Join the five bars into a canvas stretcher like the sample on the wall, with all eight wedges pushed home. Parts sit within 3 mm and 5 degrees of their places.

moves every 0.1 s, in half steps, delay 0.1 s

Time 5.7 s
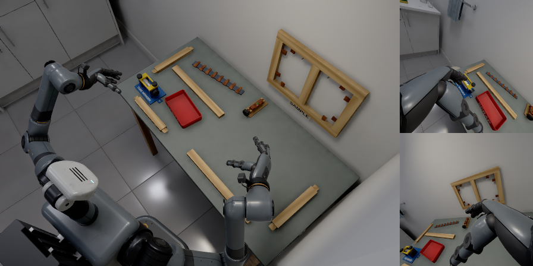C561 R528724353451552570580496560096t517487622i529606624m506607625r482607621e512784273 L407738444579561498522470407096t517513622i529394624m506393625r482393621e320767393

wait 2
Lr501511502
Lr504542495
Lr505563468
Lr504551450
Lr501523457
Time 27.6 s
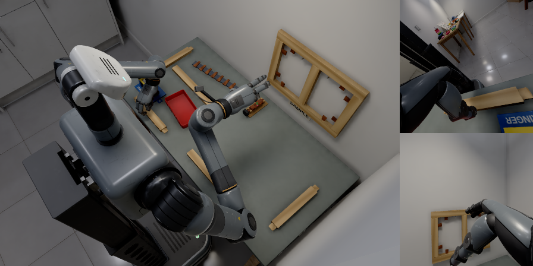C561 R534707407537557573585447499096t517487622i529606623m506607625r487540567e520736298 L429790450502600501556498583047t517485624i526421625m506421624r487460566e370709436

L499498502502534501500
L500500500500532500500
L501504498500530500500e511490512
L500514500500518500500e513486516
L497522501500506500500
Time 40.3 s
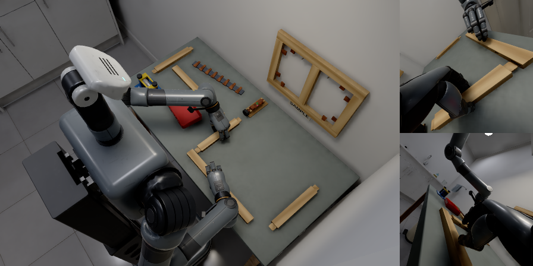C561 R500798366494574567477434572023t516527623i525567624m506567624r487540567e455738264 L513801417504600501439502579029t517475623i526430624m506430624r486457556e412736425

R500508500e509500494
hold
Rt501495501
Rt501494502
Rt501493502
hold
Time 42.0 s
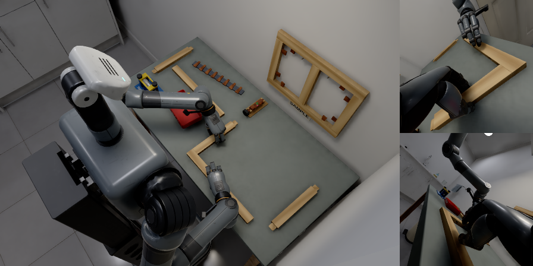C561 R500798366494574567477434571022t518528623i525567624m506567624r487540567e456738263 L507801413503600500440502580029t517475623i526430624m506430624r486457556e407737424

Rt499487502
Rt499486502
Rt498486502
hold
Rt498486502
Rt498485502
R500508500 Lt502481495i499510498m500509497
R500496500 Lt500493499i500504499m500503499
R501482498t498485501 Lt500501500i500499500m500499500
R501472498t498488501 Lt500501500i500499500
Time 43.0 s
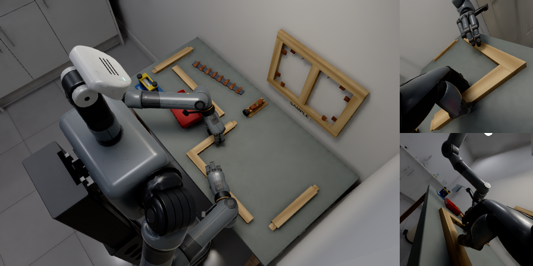C561 R500797366494574567477434572026t517524624i525567624m506567624r487540567e456738263 L507801412503600500440502580030t517476623i526430625m506430624r486457556e406737424

R501468498
R500478500t501508499 Li500499500m500499500
Rt501512499 Lt500503500i500496500m500495500
Rt501511498 Lt501509500i501490500m500491500r500502504
Rt501506499 Li501493500m500493500r500501505
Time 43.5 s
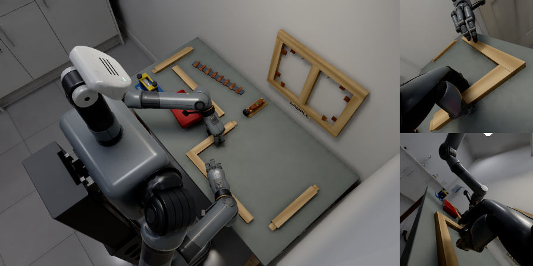C561 R500791366494575566477434572031t516520624i525567624m506567624r487540567e455736261 L507802412503600500440502580035t516478623i526427625m506427625r486457556e406737424

Lt500505500i500498500m500498500r500501505
Rt500501500 L500496500t500501500r500501506
L500474500t500499500r500501505
L500452500r500501504
L500442500
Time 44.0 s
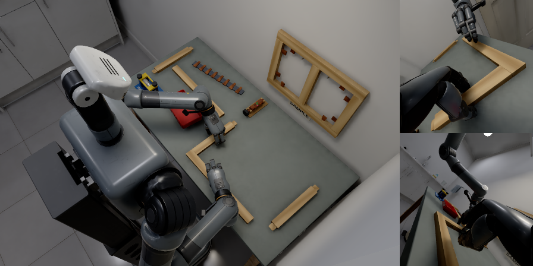C561 R500791366494574566477434572025t517526623i525567624m506567624r487540567e455736261 L507799412503600500440502580048t517486624i526421625m506421625r487460565e406737424

L502444501
L502466501
L500490500
hold
L500500500
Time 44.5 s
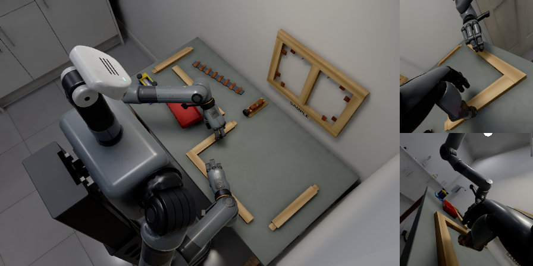C561 R500791366494574567477434572025t517526623i525567624m506567624r487540567e455736261 L507788412503600500440502580047t517485624i526421625m506421625r487460566e405735427

B501500499
B506500490
B516500473
R504500501 L504502501 B527499454
R508502503499502502500 B535498442
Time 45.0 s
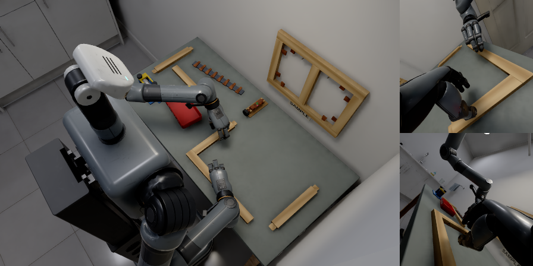C561 R505791365498574567480434573025t517526623i525567624m506567624r487540567e455736262 L514788411504600500444502583047t517485624i526421625m506421625r487460566e410735430

B537498440
R503502499 B535498445
B528499456
B517499472
B506500488
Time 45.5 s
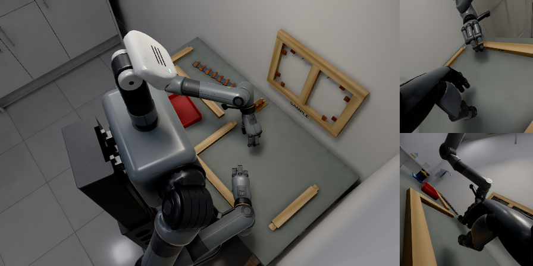C561 R527791359511575566497434575025t517526623i525567624m506567624r487540567e456736268 L545789402502600499462502592047t517485624i526421625m506421625r487460566e448735441

B498500489
R496498501 B494500474
B491500454
B489500441
R501500496 L503500497 B488500439
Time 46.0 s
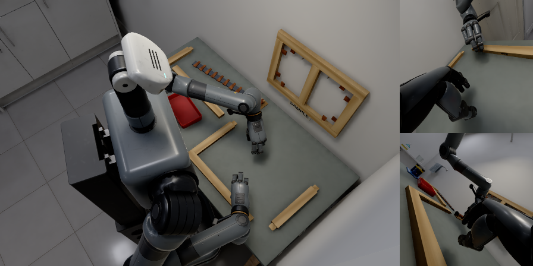C561 R526791350518575564504435575025t517526623i525567624m506567624r487540567e448736267 L548788391503600498472502596047t517485624i526421625m506421625r487460566e456735441

B489500444
B492500455
B495500472
hold
R504500504 L502502504
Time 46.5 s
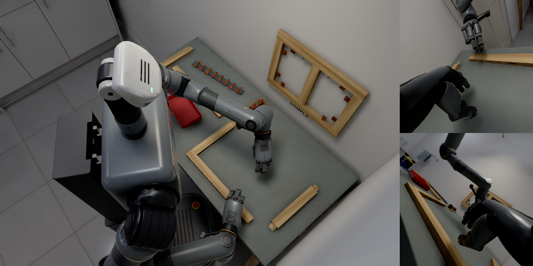C561 R522791335529575560517434573025t517526623i525567624m506567624r487540567e430736267 L551788372502600498488502599047t517485624i526421625m506421625r487460566e470735436

hold
R500500500
hold
hold
R500500500
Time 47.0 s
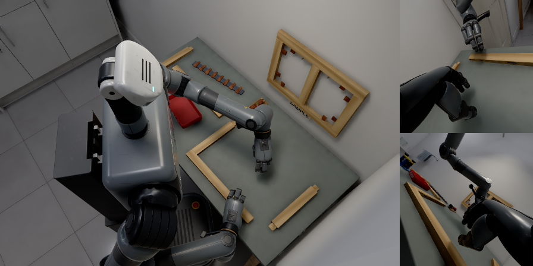C561 R522791336528575560516434574025t517526623i525567624m506567624r487540567e430736267 L551788373502600498488502599047t517485624i526421625m506421625r487460566e470735436

hold
L500500500
hold
E504499
E524497
E552493
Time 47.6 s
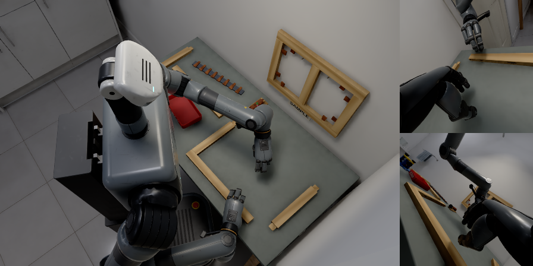C561 R522791336528575560516434574025t517526623i525567624m506567624r487540567e430736267 L551788373502600498488502599047t517485624i526421625m506421625r487460566e470735436

E577490
E584489
E568491
hold
hold
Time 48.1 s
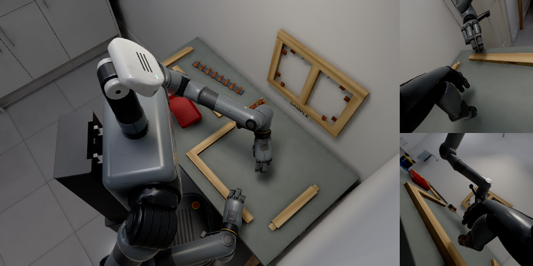C561 R522791336528575560516434574025t517526623i525567624m506567624r487540567e430736267 L551788373502600498488502599047t517485624i526421625m506421625r487460566e470735436

hold
hold
hold
hold
hold
R477498535501496507500 L528502465501488498500m500499500
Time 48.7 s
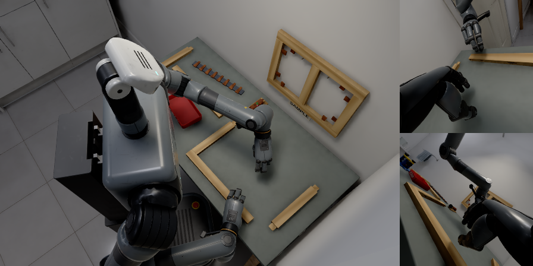C561 R522791336528575560516434574025t517526623i525567624m506567624r487540567e430736267 L551788373502600498488502599047t517485624i526421625m506421625r487460566e470735436

R455498571500490516500 L555504432501474498500
R448498583501488519500 L565502417501470498500i500499500
R448498583501488519500 L566502415501470498500
R447498583501488519500 L565502417499470497500
R447498583504488518500e511508506 L565502417498468499500
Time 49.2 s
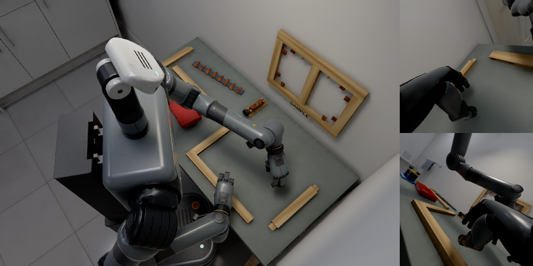C561 R510791355511577563519436575025t517526623i525567624m506567624r487540567e429736270 L565789354503600499465502594048t517485624i526421625m506421625r487460566e479738424

R447498583504488518500e515510506 L564502419498468499500
R448500581502488517500e521512507 L565502417501470498500e554486438
R455506571503490515500e528516504 L560504421501472498500e564472457
R465514556502492513500 L553508435499474497500e559468466
R480520533501496507500 L533516463499484497500e534480475
